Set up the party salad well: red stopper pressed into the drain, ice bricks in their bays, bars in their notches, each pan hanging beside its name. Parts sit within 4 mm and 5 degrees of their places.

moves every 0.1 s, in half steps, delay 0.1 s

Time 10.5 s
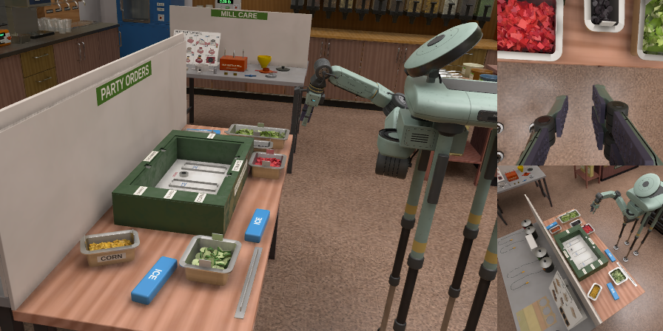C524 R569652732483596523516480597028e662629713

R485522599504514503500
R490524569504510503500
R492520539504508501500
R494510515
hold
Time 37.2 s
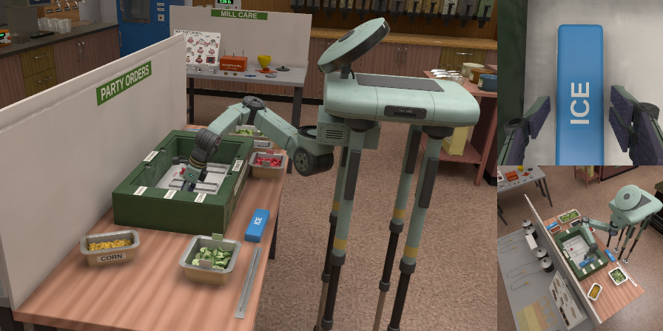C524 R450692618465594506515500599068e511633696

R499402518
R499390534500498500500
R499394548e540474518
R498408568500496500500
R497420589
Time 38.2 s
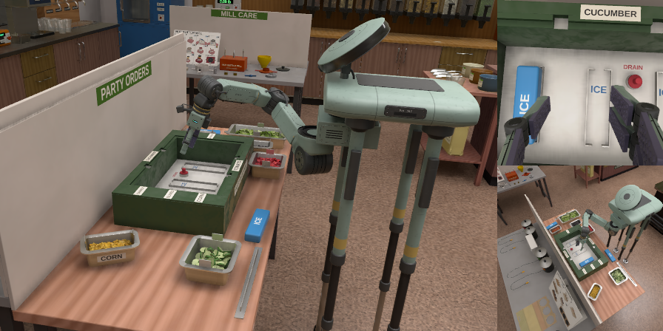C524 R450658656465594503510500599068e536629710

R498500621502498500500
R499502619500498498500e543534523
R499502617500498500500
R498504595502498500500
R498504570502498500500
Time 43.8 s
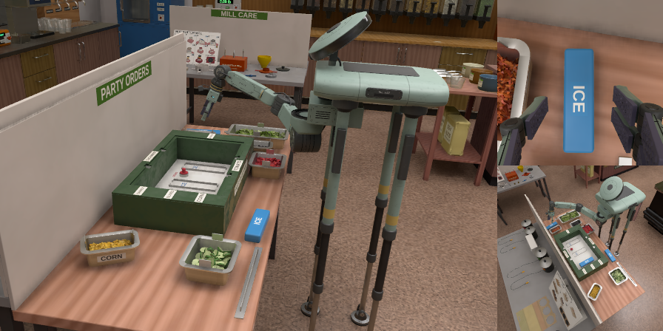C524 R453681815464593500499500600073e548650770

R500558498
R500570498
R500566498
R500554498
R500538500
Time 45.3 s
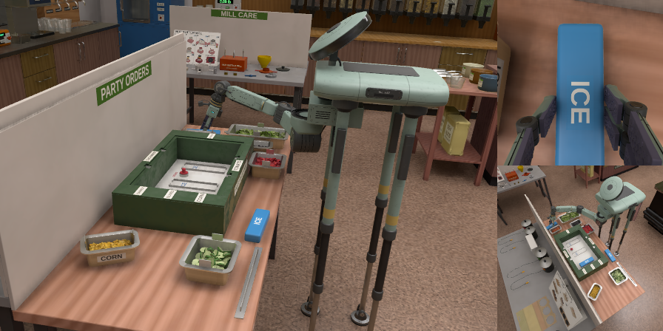C524 R453699815464593500499500600053e551660771

R500500500500500500490
R500500500500500500490
hold
hold
hold
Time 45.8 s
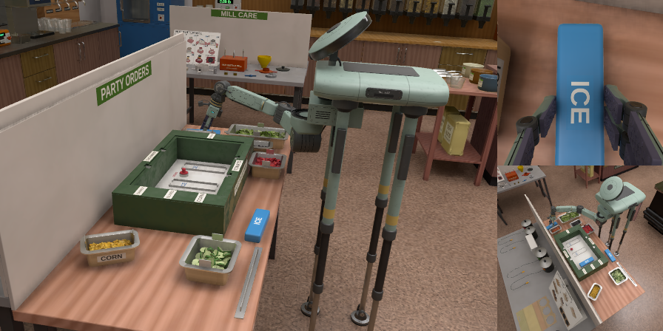C524 R453699815464593500499500600053e551660771

hold
R500482500
R501460496
R500428488e496472499
R502406476
R504400460500502500500
R508406445500504500500
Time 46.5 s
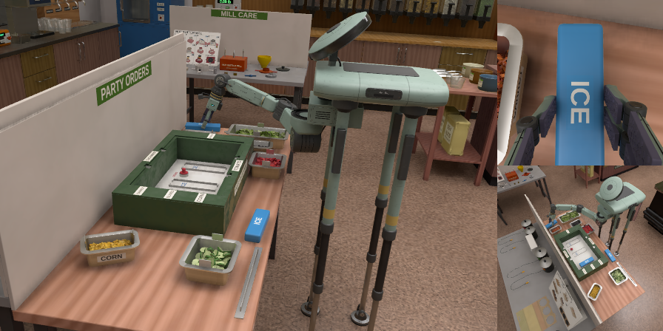C524 R453684811464593500500500600052e551652771

R509418427500504500500
R511428415500504500500
R510444404
R511458399498502500500
R512470393498504500500
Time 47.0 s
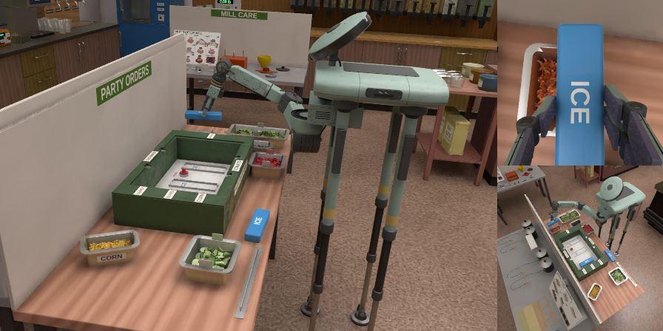C524 R455667793464593502503499600052e557646771

R512478391498504500500
R513484387498504500500
R512490389498504500500e504500501
R512494389498504500500e500498500
R513496387498504500500
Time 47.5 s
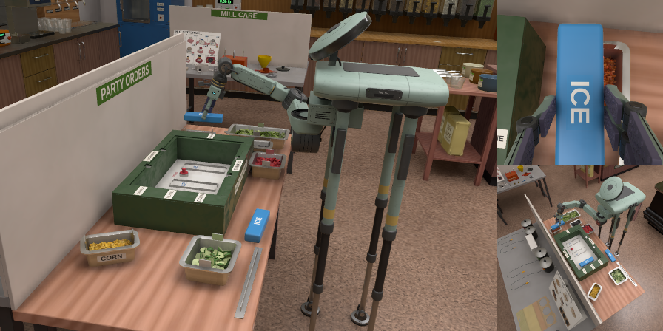C524 R458662763464593503507499600052e561643771

R513498387498504500500
R511500386
R511500384498504500500
R511500386
R512500389500504500500
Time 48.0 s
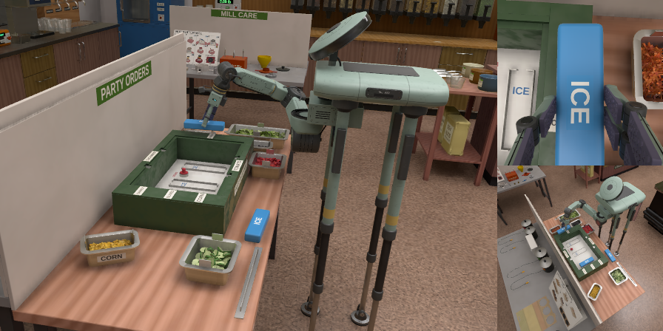C524 R461662734465594505511499599052e557638769

R512506389
R511522397500504502500
R509544410498504502500
R506568432
R505582450498502500500e470526500
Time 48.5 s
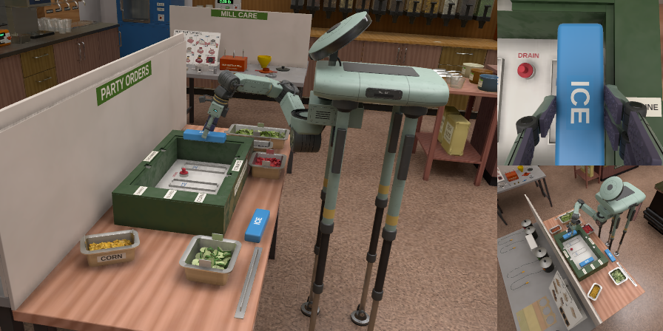C524 R464667710464593506515499599052e549633767

R502574474
R502556488
R500532498
hold
hold
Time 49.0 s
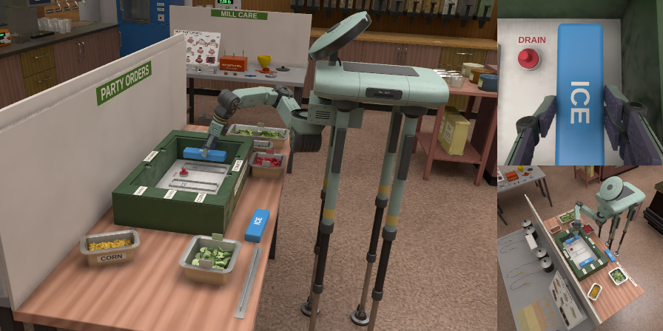C524 R465684703464593506515500599052e545639768

hold
hold
R500518500
R500538498
R500548498500502500500
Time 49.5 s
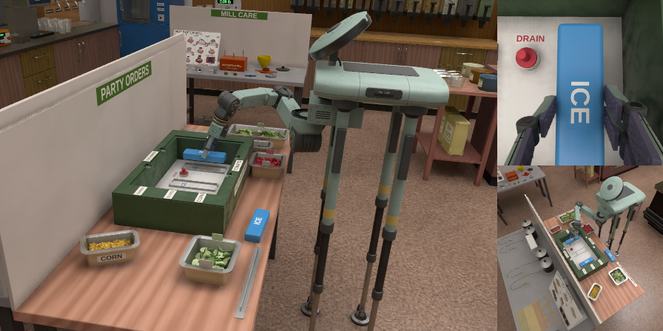C524 R464687703465593506516500599052e545640768

R500542498
R502536500
R502528500
R500516500
hold
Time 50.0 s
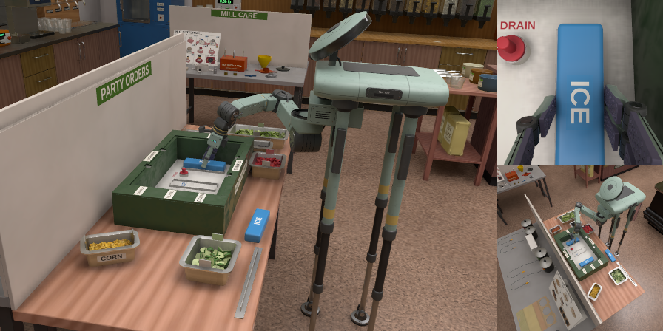C524 R465696703465593506516500599053e544644768

R500500500
hold
R500502500500500500515
hold
hold
hold
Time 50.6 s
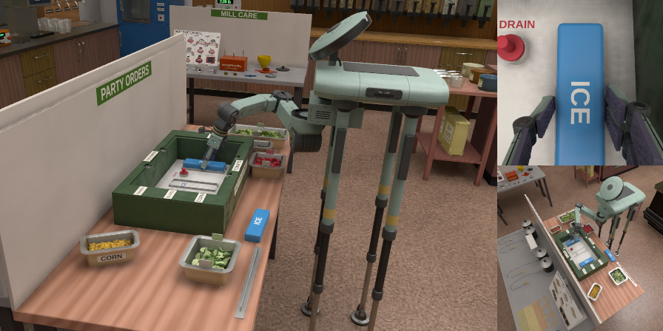C524 R464696703465593506516500599064e544644768

hold
hold
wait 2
R500480500
R500458500
R502432498500496500500
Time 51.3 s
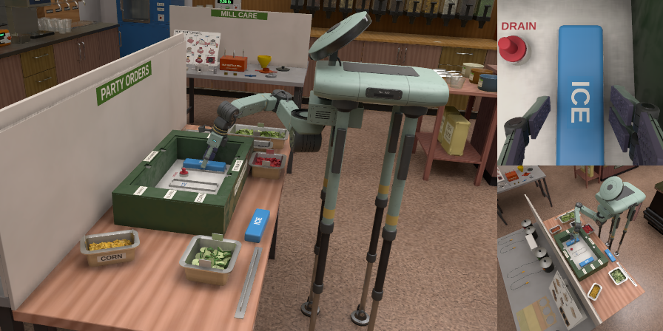C524 R464693703464593506516500599068e544644768

R505416491500490500500
R515412470500482500500
R526424445500474498505
R536440420500468498500
R542456409500466498500
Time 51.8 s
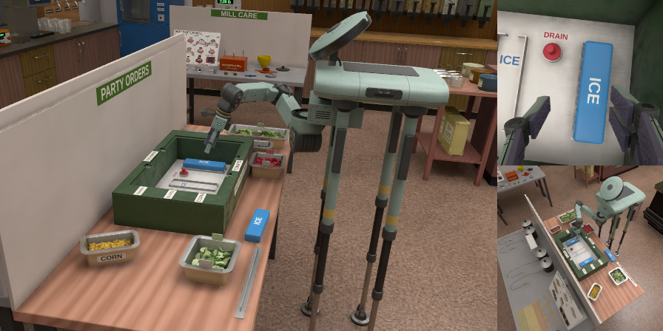C524 R469673693464593500499500600068e542633766

R547468398500462498500e448484480
R550478396500460498500
R550486396498460498500
R550488396498460498500
R550492396498460498500
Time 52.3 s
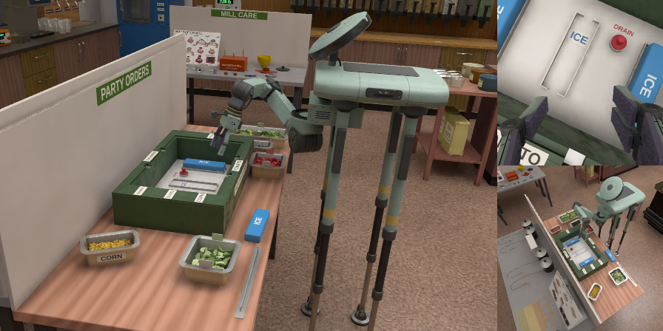C524 R482666667467594489466500594073e528628759

R549496398500460498500
R549498402500460498500
R547500402500460498500
R547502400500460498500
R547502400500460498500e413500420
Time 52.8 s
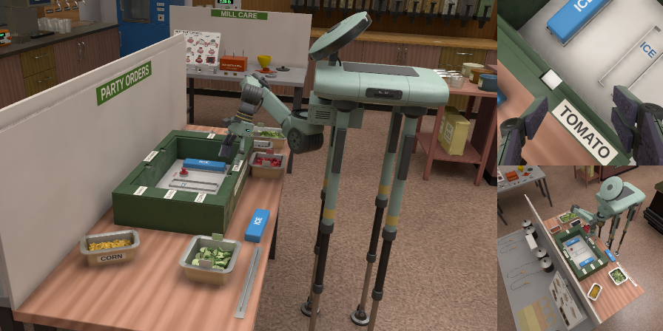C524 R494666642474595480436499577073e510621744

R549504400500460498500e403518407
R549506398500460498500e416508401
R552508396500462498500e432494399
R552510396500462498500e430514385
R549516400500464498500e437522381
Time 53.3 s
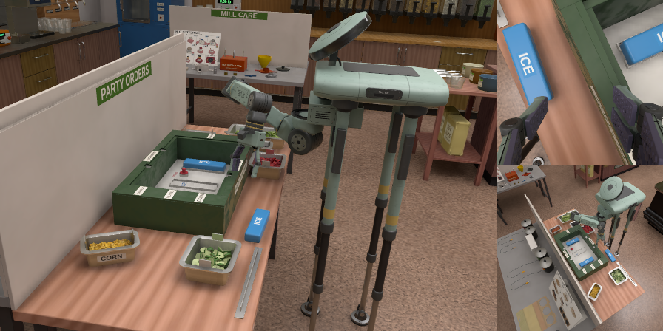C524 R507667615484595474413499550073e489622717

R547522400500464498500e452512386
R547530404500466500500e469502392
R543540413500470500500e478506404
R529546440498480500500e483514435
R515544466498488500500
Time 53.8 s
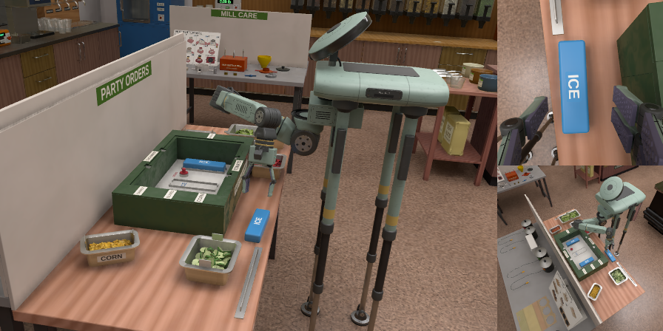C524 R518676593493596472403500525073e481625690

R506528489
hold
hold
hold
R498500500
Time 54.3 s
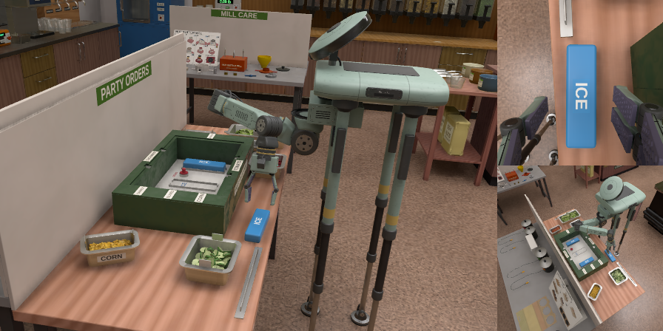C524 R519680591493595471403500523073e480626689

hold
R500510500
R500526500
R498546500
R498564500
R498570500
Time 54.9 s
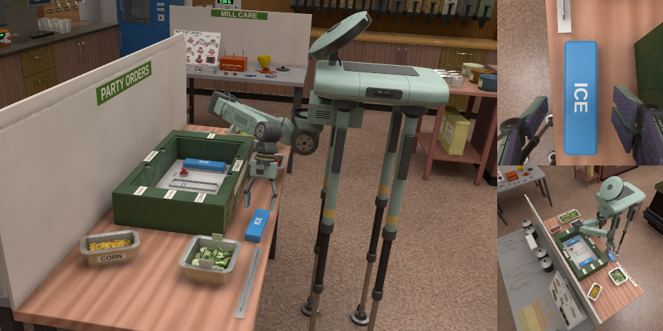C524 R518688591493596471403500523073e479629688

R498560500
R500546500
R500532500
R500518500
hold
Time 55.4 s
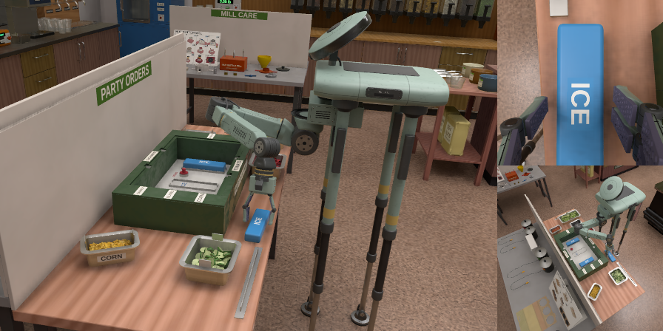C524 R518699591493595471403500523073e478633687

R500502500
R500500500500500500460
R500500500500500500460
R500500500500500500460
R500500500500500500460
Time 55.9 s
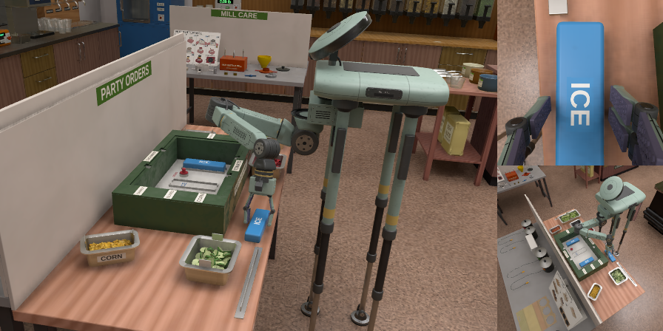C524 R518700591493595471403500523058e478634687

R500500500500500500460
R500500500500500500490
R500500500500500500490
R500500500500500500490
hold
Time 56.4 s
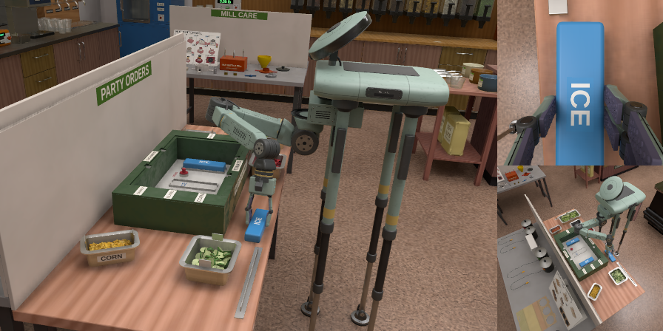C524 R518700591493595471403500523053e478634687

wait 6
R498500500
hold
hold
hold
R500480500
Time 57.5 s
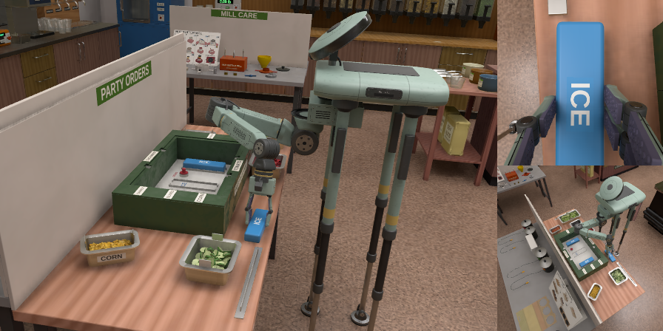C524 R518700591493595471403500523052e478634687

R500458500
R498426500498508500500
R495402503500518500500
R490386513500528500500e518452513
R483388522500534500500e510478514
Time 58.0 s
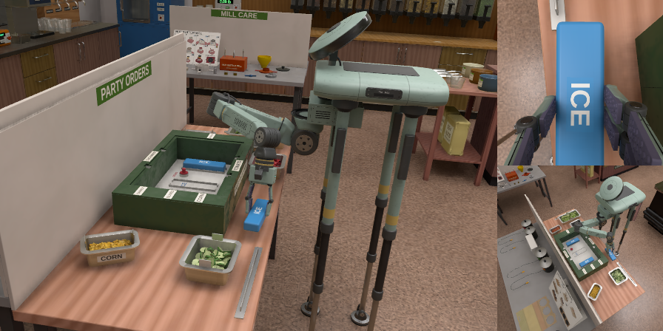C524 R517683592491595472405500531052e481625689

R466404535500536500500e508490527
R452420550500538500500
R442446564500540500500
R437468574500542500500
R434488575500540500500
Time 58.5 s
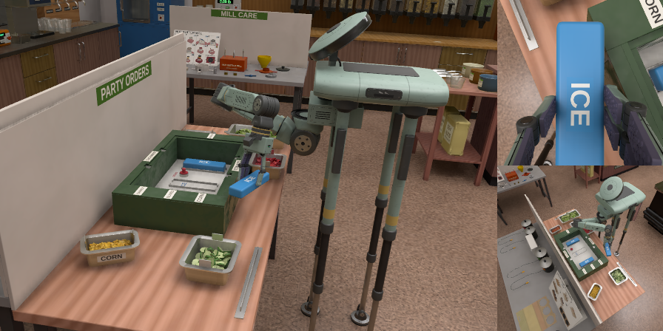C524 R507663604482595476420500560052e485621703

R432496575502540500500
R432500575502540500500e524508572
R432500575500540500500e524514568
R432500575500540502500
R432498577502540500500
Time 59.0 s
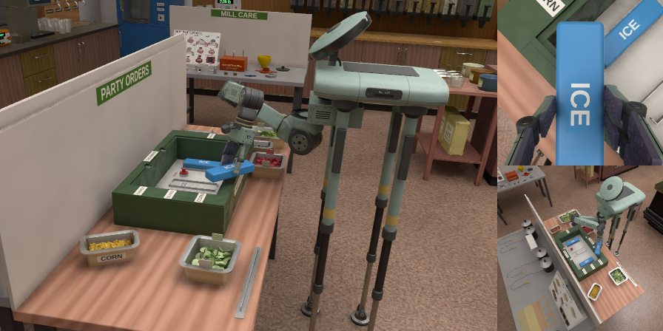C524 R490663623475595483446501584052e491624722

R432500577502542500500
R432500577500542500500
R432506579500540502500
R429512581500540500500
R429526581502540500500
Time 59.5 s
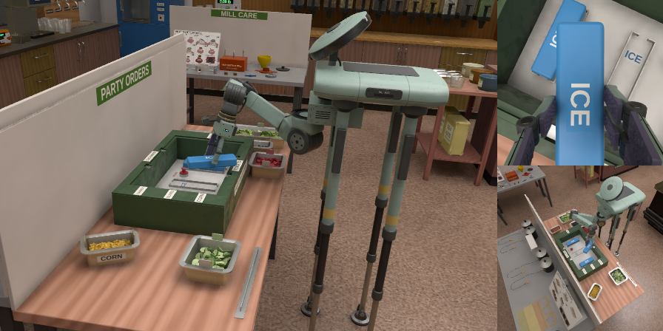C524 R472664643471595493479501598052e500625736

R434540575502540500500e521522535
R442560566502538502500
R456574552500534502500
R473574530500524502500
R488560512500514500500
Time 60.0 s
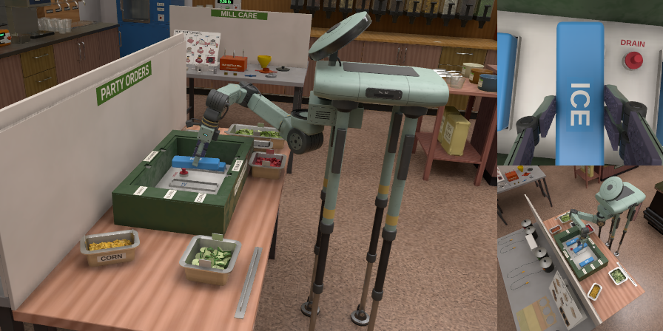C524 R458678660470595503512500599052e504632743

R498534502
hold
hold
hold
hold
R502518500500500502500
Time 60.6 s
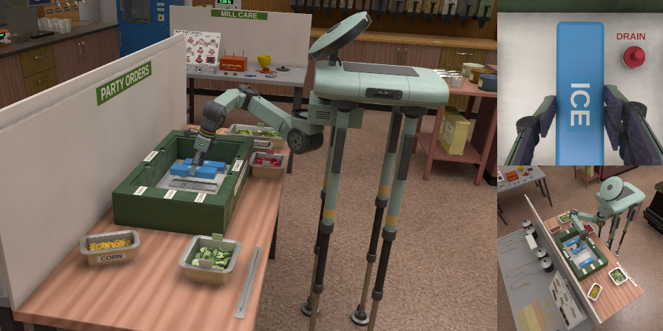C524 R457684661471595504515500599052e503634743

R502538500502502502500
R502546500
R502542498
R502536498
R500528500
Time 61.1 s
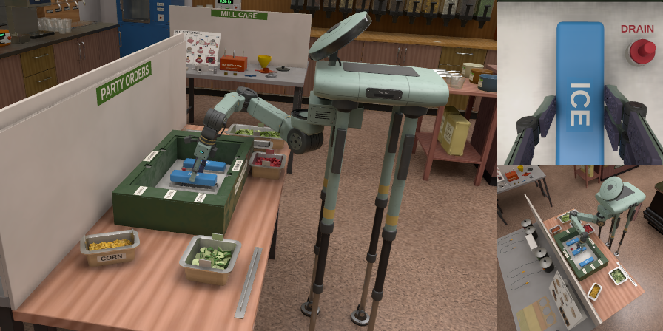C524 R457693660470595505516499599052e502638743

R500514500
hold
hold
R500502500500500502515
hold
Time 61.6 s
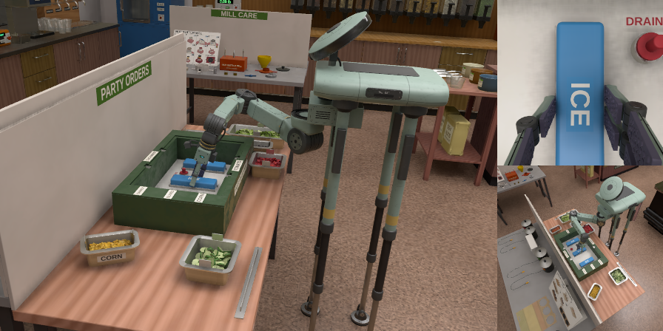C524 R457696661470595505516500599052e502638744

R500500500500500500500
hold
hold
hold
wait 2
R500482500
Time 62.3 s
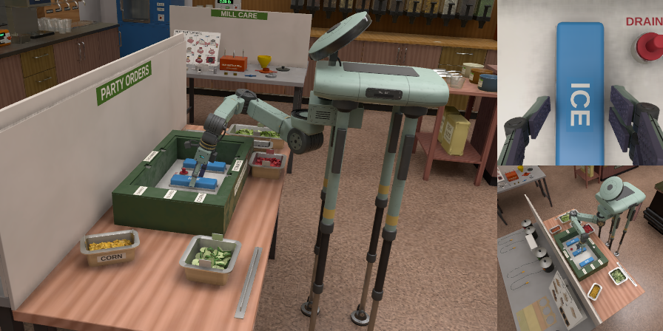C524 R457696661470595505516500599068e502638744

R500460498
R503432492500494500500
R507414483500488500500e500468488
R516410460500482500500e489466476
R523420437500476500460
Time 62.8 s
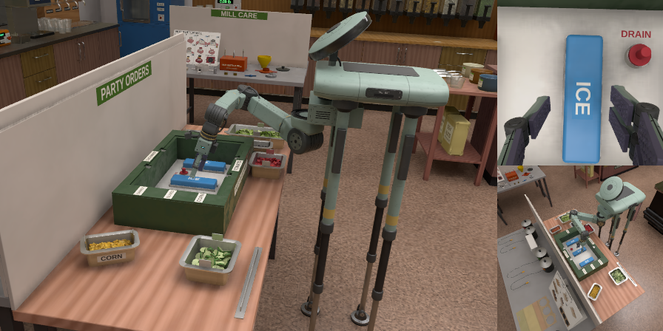C524 R458681658469595503511500599068e502631741

R530438418500472502460
R536450406500470502460
R539464399500470500460
R540472395500468500500
R540480395500468502500
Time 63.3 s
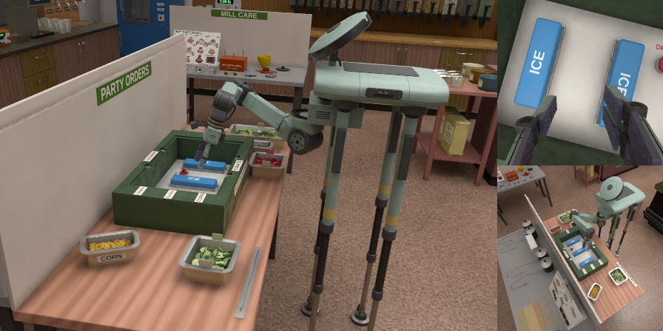C524 R467667635469595496486500599045e493623725

R542484395498466502500e463490420
R542488395498466500500e464498418
R542492393498464500500
R542496393498466502500
R542498393498466502500e475504407
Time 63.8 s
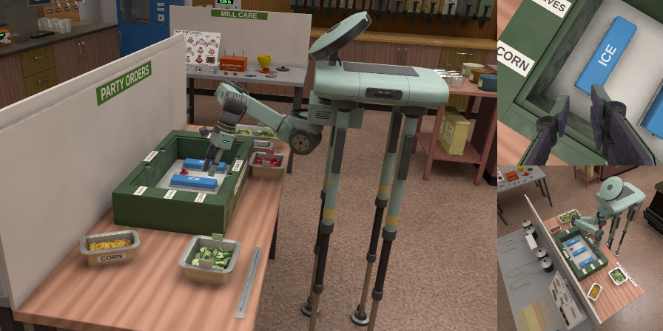C524 R476664611470595487459500591025e486621707

R542500393498464502500e468532400
R540500393498464502500e472538399
R542502393498464502500
R542500395498464502500
R542502393498464500500
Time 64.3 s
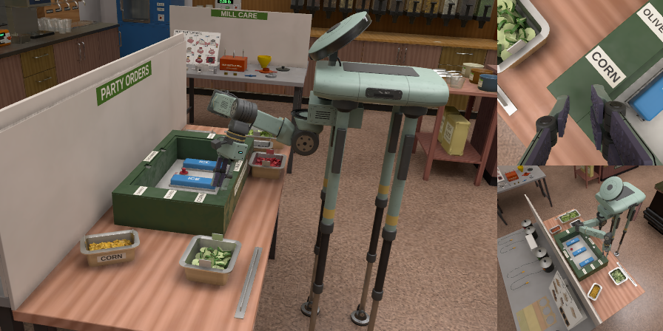C524 R488664581475594477431499572025e480626677

R542504393498466500500
R542506391498466502500
R542506393498466502500
R542512393498466502500
R542516395496468499500
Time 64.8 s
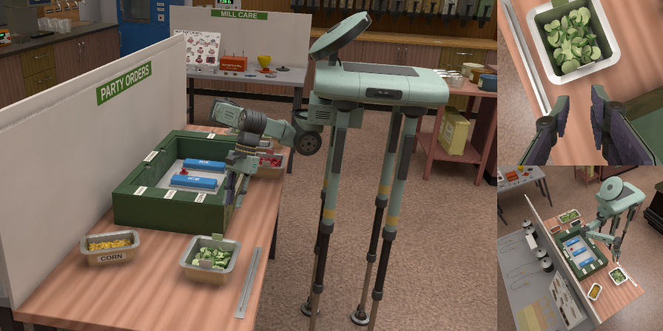C524 R499665553483594470412499548025e484628653

R540522397496470499500
R540528397498472500500
R536542404498474502500
R530552418496476501500
R518556444496482501500
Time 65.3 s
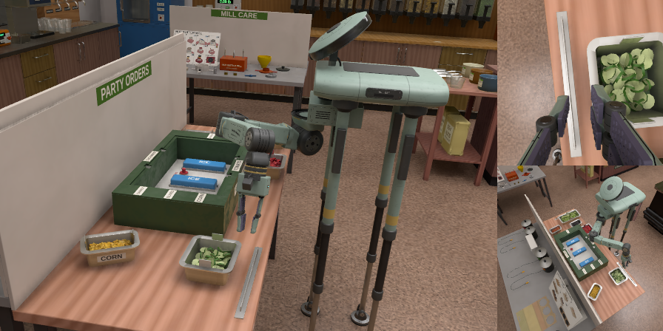C524 R510673527491594466403500524025e492634632

R508552471498490500500
R501530492
hold
hold
R498500500
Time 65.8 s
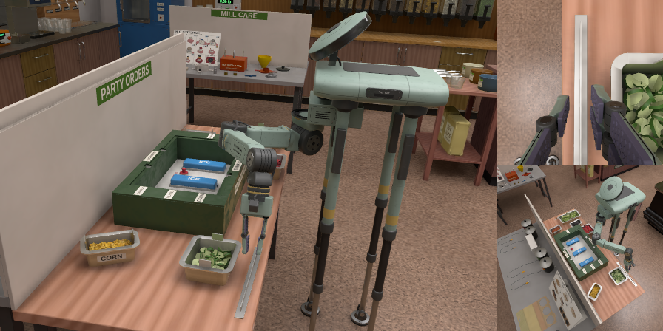C524 R512681522494594465402500518025e493638630

R498502500
R498516500
R500536500e494524501
R498560500
R498570500
